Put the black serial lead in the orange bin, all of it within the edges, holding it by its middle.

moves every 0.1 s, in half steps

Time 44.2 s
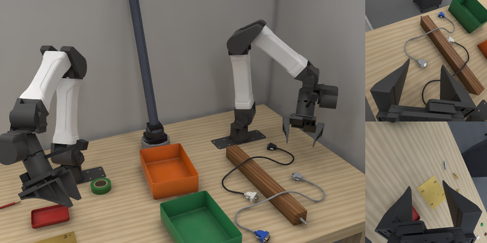C527 R433661458545579460495457410075 L590663524477569432406503534075

L500500500500500500490
L488498505502506496500
L472496511504514489481
L449492517507526481500
L428490527511536472490
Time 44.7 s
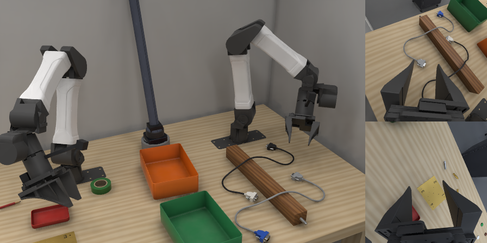C527 R433661458545579460495457410075 L588662524477570433407506537045

L411494531514544467500
L402502536517548467495
L397514540520550468500
L397522543521550469495
L401528545521548469500
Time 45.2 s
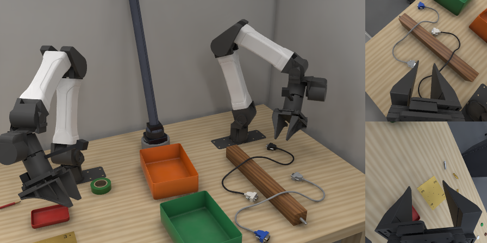C527 R433661458545579460495457410075 L574660528476578442421519558034

L407532545521546469500
L419534540519542470500
L433532536518534474500
L452528530514526480500
L470524523512516487497
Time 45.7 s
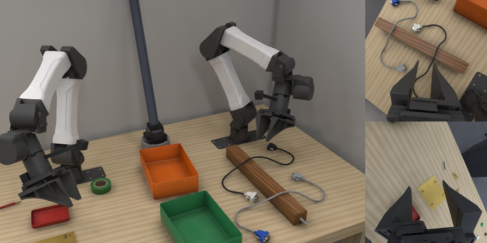C527 R433661458545579460495457410075 L562663532477585452438526574034

L481518518511510491497
hold
hold
hold
hold
hold
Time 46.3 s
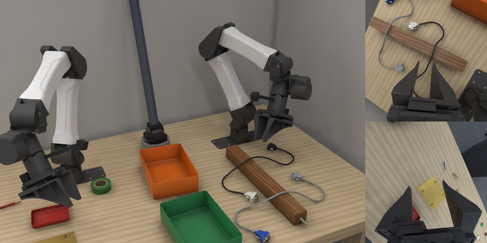C527 R433661458545579460495457410075 L561664533479586454441526576031

L488526505504504502497
L484544500504508502493
L480566496504510502500
L482580491503510500497
L490582488502508499500
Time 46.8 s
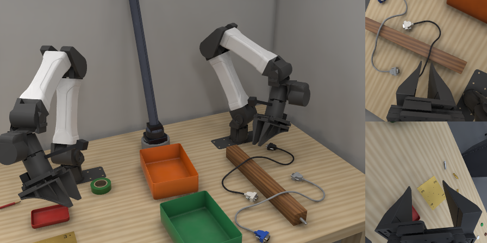C527 R433661458545579460495457410075 L558669533475587457444523579021

L498574486
L505562488499502493500
L509548489
L509534492
L509524495498500494497
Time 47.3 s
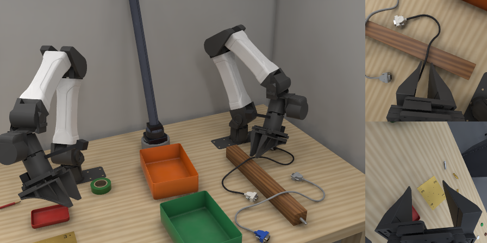C527 R433661458545579460495457410075 L557679532474587458446523581021

hold
L504514499500500497482
hold
hold
hold
L498510504
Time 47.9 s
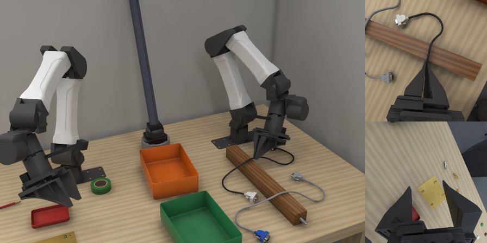C527 R433661458545579460495457410075 L558680531476587456446526580003

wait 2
L497484503503502497500
L499458498500504494500
L499422496497512487500
L504382489492518478500
L505352485487526469500
L498340488487534464500
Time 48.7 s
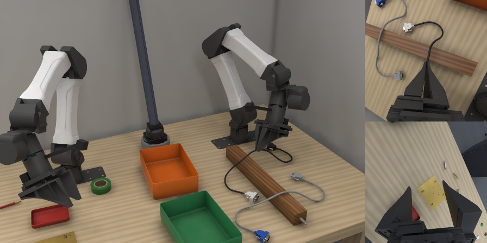C527 R433661458545579460495457410075 L559668528480586453452533581003

L492340494489540462500
L489348496490542461500
L490362498491542458500
L493380498491542458500
L495402497492544457500
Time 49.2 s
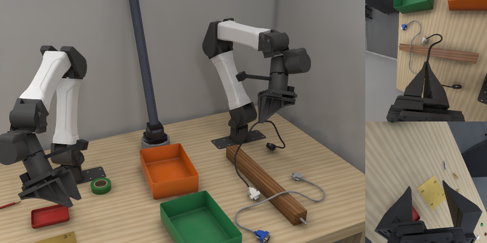C527 R433661458545579460495457410075 L559641524490584446478551583003

L497418497492544457500
L500426500491544455500
L501428502488544452500
L501426504485544452500
L501426504484544450500
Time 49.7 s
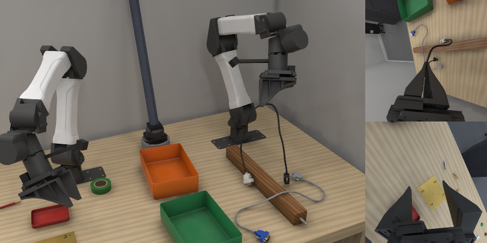C527 R433661458545579460495457410075 L559628523496581442509558581003

L500424506481544450500
L500422506481544450500
L494420502480544452500
L486418499478546456500
L475420492479546463500
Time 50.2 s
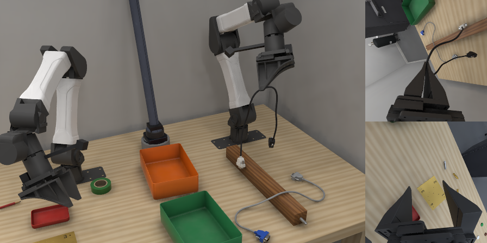C527 R433661458545579460495457410075 L558615523502574433540561568003

L463426487479546473500
L447432484486544486500
L432436482489542499500
L411440481493542511500
L389444484498544520500
